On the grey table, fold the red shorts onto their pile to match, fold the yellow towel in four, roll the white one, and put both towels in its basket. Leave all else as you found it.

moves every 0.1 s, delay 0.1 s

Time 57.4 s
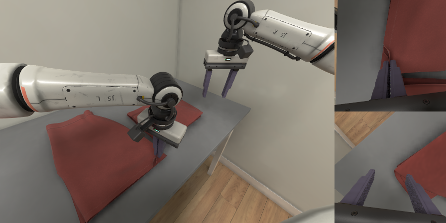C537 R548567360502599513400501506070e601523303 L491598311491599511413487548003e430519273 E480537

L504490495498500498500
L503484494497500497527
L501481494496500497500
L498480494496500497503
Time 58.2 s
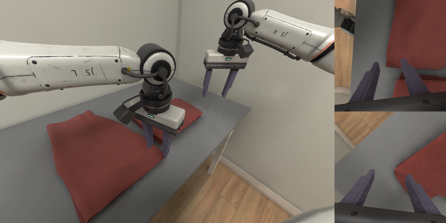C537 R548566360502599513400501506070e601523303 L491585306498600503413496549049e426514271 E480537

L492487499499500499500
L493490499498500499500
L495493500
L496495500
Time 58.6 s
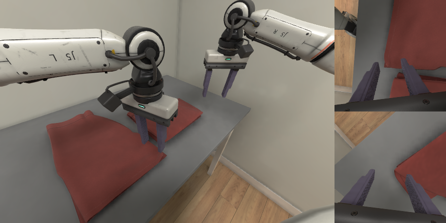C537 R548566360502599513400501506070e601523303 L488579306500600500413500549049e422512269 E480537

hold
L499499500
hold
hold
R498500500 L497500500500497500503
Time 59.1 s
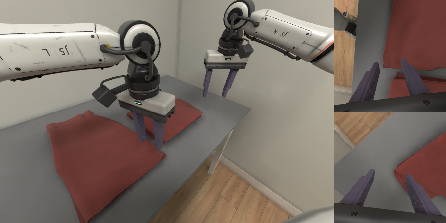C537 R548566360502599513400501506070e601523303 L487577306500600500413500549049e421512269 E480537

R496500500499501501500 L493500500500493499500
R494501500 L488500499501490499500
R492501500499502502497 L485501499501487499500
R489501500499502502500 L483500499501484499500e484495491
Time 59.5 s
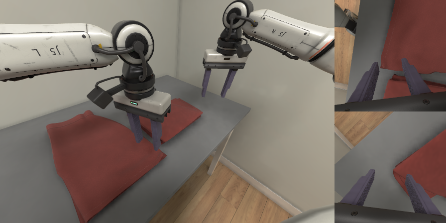C537 R547567360501599512400500507070e600523304 L484578306501600501408500540052e418512267 E480537

R488502500499503502500 L481500499500483499503e484494490
R487502499499503502496 L480500498500482499500
R487502499498503502497 L481500498500482499500
R486502499498503502500 L481500499500482499500
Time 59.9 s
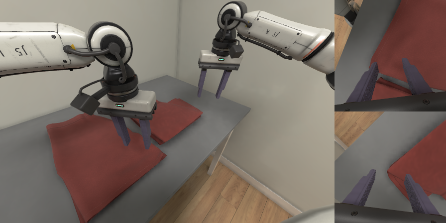C537 R542567360499599511401497511066e597522305 L476578305502600502401502515055e411510263 E480537

R485503498499503502500 L481500499500482499500
R484503498499503502500 L481500499500482498500
R484503498498503502500 L481500498500482498504
R484503498498504502500 L481500499500482499500
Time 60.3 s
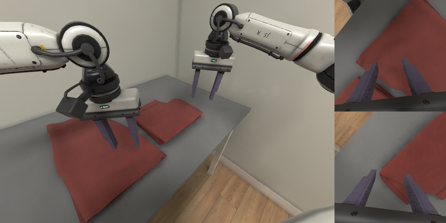C537 R535569359496600508401495516064e594522308 L467578305504600503401504487055e404510258 E480537

R483503497498504501497 L482500499500482499500
R482503497498504501500 L482500499500482499500
R482503497499504502500 L482500499499482499500e489496488
R482504497499504502500 L482500499499482498500
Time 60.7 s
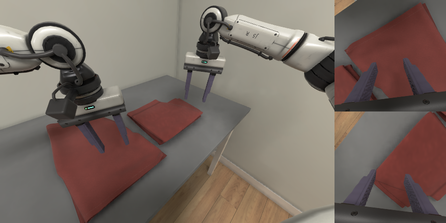C537 R527570358495600505403494522062e589522310 L459578304505600505409506460059e397510253 E480537

R481504497498504501500 L483500500500482498500
R480504497498504501500 L482500500500482499500
R481504497498504501500 L482500499499482499500
R481504497498504502500 L483500499499482498500
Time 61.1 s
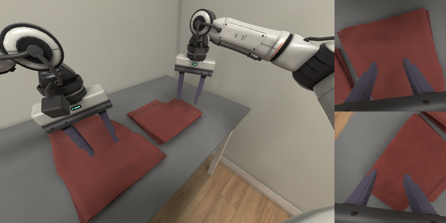C537 R519572356493600503404492529061e584522312 L451578304506600506424508436059e393509248 E480537

R479504496498504502500 L483501500499482498500
R479504496498504501500 L483501500499482499500
R478504496499505501500e484496503 L484501500500482498500e493498489
R476504495498505501500 L483502500500482498500
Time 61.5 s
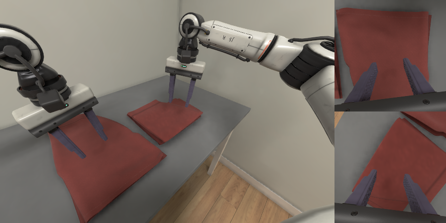C537 R510573355491600500407492535061e577523314 L443578304507600506445509417059e388510244 E480537

R474503494498505500500 L483502500499482498500
R473505494498505500500 L483504500499482498500
R473505494498505501500 L483505500499482498500
R472504493498505501500 L484505500499483498500
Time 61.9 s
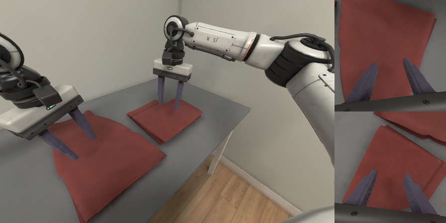C537 R499575352491600498410493543061e568522316 L436579304509599507471510405059e385510239 E480537

R471505493498506500500 L484506501499483497500
R470506492497506500500 L484506501499482497500
R470507492497506500500 L484507500499482498500e494501491
R471507492498506500500 L485508500499482498500e495501492
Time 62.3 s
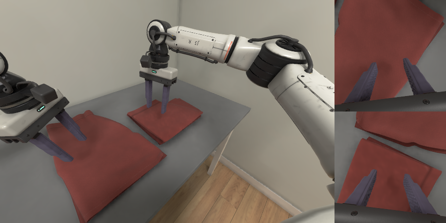C537 R486577349491599495414494551061e557522317 L428582304511599508498508400059e381512235 E480537

R471508492498506500500 L486508500499482497500e494503491
R470509492498506501500 L486509500499482497500
R470510492498507501500 L487509500499482498500
R472510492497507501500 L488509500499482498500
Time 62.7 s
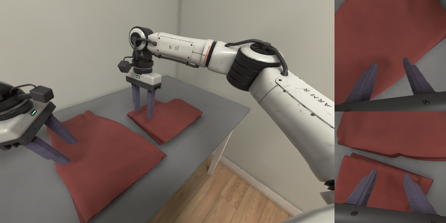C537 R472581345490599492419497559061e545524316 L422586304512599510527506404059e379514231 E480537

R473512492497506501500 L489510500499483497500
R474515492498506501500 L490512500499484497500
R477519493499506501500 L492514500499485498500
R481521494499506501500 L494514500499487498500
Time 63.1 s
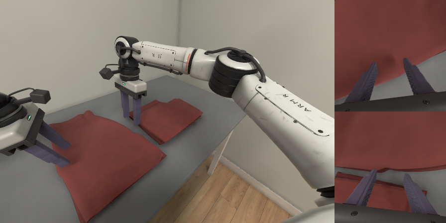C537 R460587342488599489426499567061e535528315 L417590304514598511552503414059e376516228 E480537

R484520495498505501500 L495514500499489498500
R488517495499504501500 L496511500499491499500
R491512497500503501500 L498507500500494499500
R496506498 L499503500
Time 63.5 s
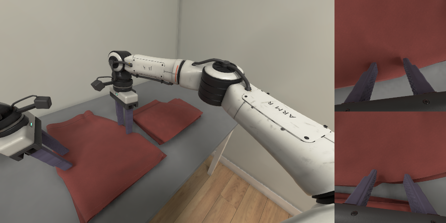C537 R453596339486598488431500573061e529532313 L415596304514598512566500425059e375518228 E480537

hold
L500500500
hold
hold
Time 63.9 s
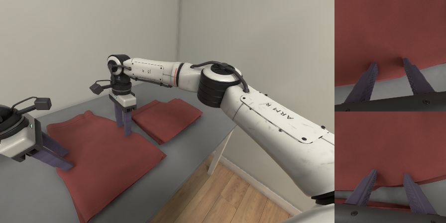C537 R452597339486598488432499574061e529533313 L414597304514598513568500426059e375519227 E480537

hold
R500502501 L500502500
R500504501 L500504500
R500506500499500500500 L500506499499499500500
R500506500 L500507499
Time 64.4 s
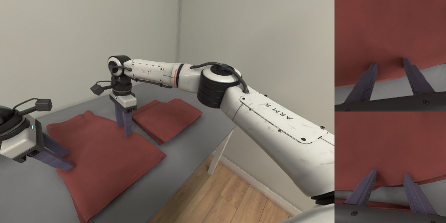C537 R452598339486598488432499574061e529534313 L414598304514598513568500426059e375519227 E480537

R500505500 L500506500e501498501
R501504500500499500497 L500504500
R501502500500499500509
hold
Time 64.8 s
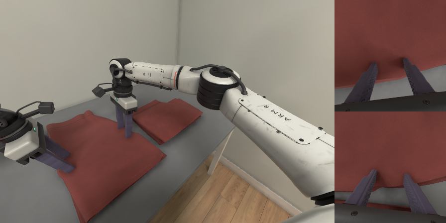C537 R452600339486598487432500573058e529535314 L414600304514598512568499427059e375519228 E480537

hold
hold
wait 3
L500501500
R499502499 L500502500
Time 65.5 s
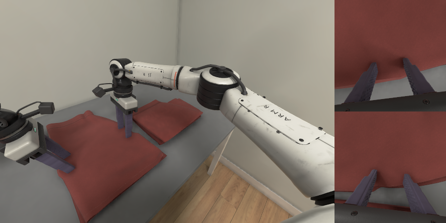C537 R452600339486598487432500573060e529535314 L414600304514598512568499427059e375519228 E480537

R499503499 L501503500
R500503500
R500502500 L500502500
R500502500 L500503500
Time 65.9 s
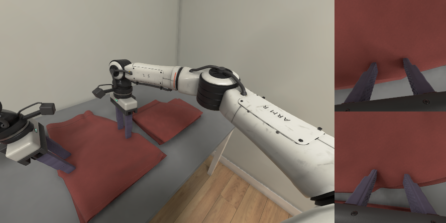C537 R452601339486598487432500573060e529535314 L414601304514598512568499427059e375519228 E480537

R500503500
R499503500 L501503500
hold
L500503500
hold
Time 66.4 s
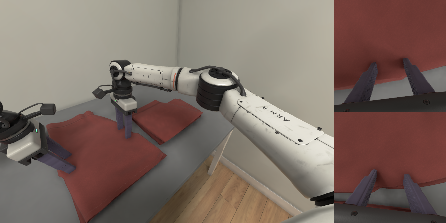C537 R452601339486598487432500573060e528536314 L414601304514598512568500427059e375519229 E480537

hold
R500503500500500500493 L500504500500500500494
R499504500
hold
L500503500499500499490
R500504500 L500504500
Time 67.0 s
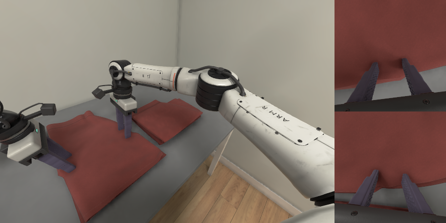C537 R452601339486598487432500573053e528536314 L414601304514598513568500427053e375519229 E480537

L500504499500500500509
L500504499
hold
R499505500500500500503
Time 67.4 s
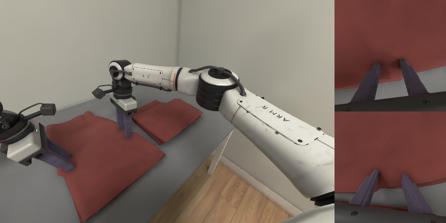C537 R452601339486598487432500573053e528536314 L414601304514598513568500427051e375519228 E480537

hold
R500504500500500500495 L499505500499500500493
hold
hold
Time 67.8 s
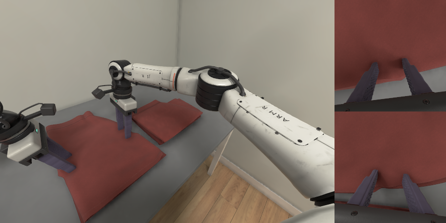C537 R452601339486598487432500573055e528536314 L414601304514598513568500427054e375519229 E480537

L500504500499500499504
R499505500
L500505499
R500504501500500501494 L500505499500500500494
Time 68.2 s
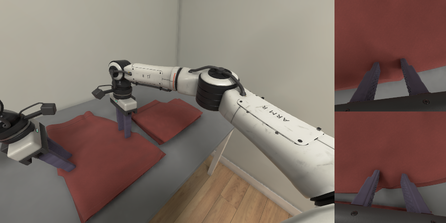C537 R452601339486598487432500573048e528536314 L414601304514598512568499427048e375520229 E480537

hold
hold
hold
hold
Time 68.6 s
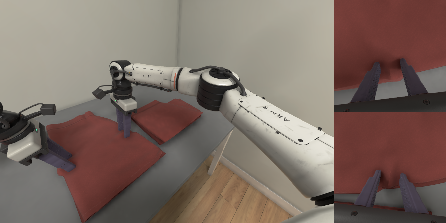C537 R452601339485598487432499573042e528536314 L414601304514598513568500427042e375520229 E480537

hold
R500504501500500500494 L499504500499500500494
L499505500
hold
hold
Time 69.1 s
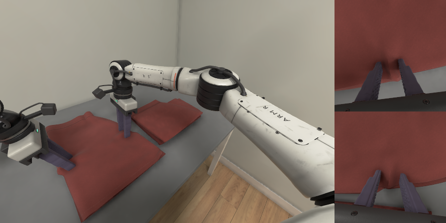C537 R452601339485598487432500573041e528536314 L414601304514598513568500427037e375520229 E480537

hold
hold
R499504501500500500494 L500505499499500500494
hold
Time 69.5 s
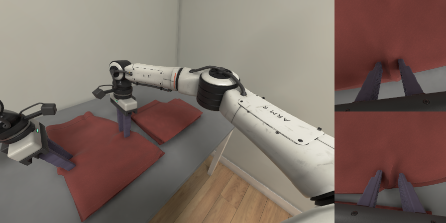C537 R452601339485598487432500573031e528536314 L414601304514598513568500427037e375520229 E480537

hold
hold
hold
hold
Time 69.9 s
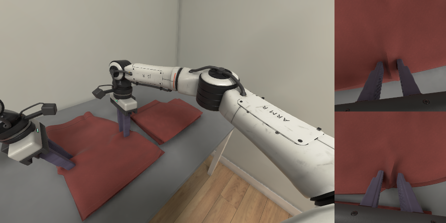C537 R452601339486598487432500573031e528536314 L414601304514598513568500427031e375519229 E480537

R500505501500500500495 L499505499500500499494
hold
R500504501 L499505499499500500500
hold
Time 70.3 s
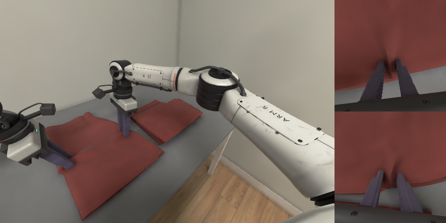C537 R452601339486598487432500573031e528536314 L414601304514598513568500427026e375520228 E480537

hold
L499506499
R500504501500500500493 L499506499499500500494
L499505499
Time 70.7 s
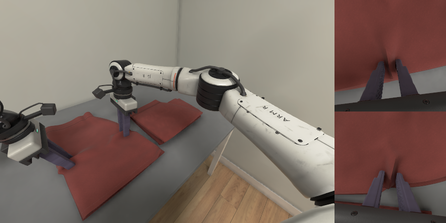C537 R452601339486598487432500573020e528536314 L414601304514598513568500427026e375520229 E480537

hold
hold
hold
L500506499
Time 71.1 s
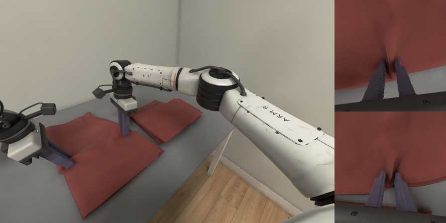C537 R452601339485598487432500573020e528536314 L414601304514598513568500427021e375520229 E480537

R500505501500501500494 L500506499499500500493
hold
R500504501 L499505498
hold
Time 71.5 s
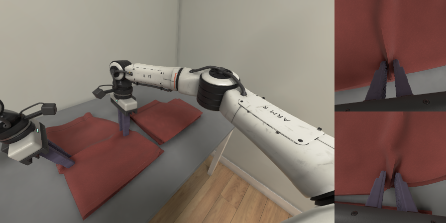C537 R452601339485598487432500573016e528536314 L414601305514598513568500427015e375520229 E480537

R500501501 L500501501500500500500
hold
hold
L500502500500500500503
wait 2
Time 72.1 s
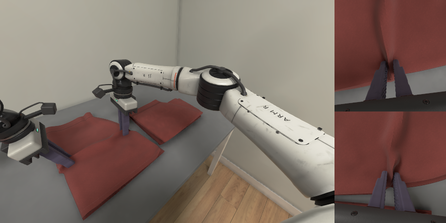C537 R452601339485598487432500573015e529536314 L415601304513598513568501427015e375519229 E480537

hold
L499502500500500500503
L499501500500500500497
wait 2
L500501500499500500508
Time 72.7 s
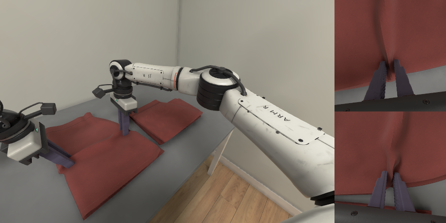C537 R452601339485598487432500573015e529536314 L414601304514598513568501427018e375519228 E480537

L500502500499500500510
L500502500500500500500
hold
hold
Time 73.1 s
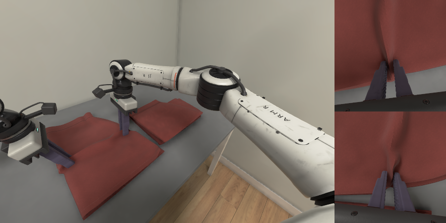C537 R452601339485598487432500573015e529536314 L414601304514598513568500427015e375519229 E480537

L500501501500500500490
hold
hold
hold
R500502500500500500494
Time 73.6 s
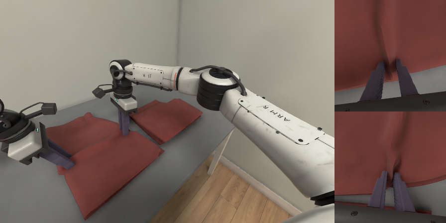C537 R452601339485598487432500573015e529536314 L414601304513598513568500427026e375519229 E480537

L500502500500500500492
hold
R500503500 L500503500
R500503501500500500497
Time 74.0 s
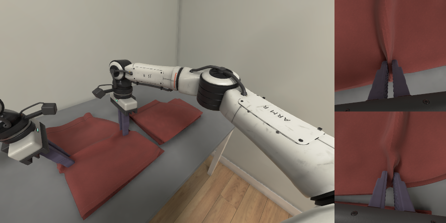C537 R452601339485598487432500573009e529536314 L414601305513598513568500427010e375520229 E480537

R500503501 L500503500500500500497
L500504500500500500495
hold
hold
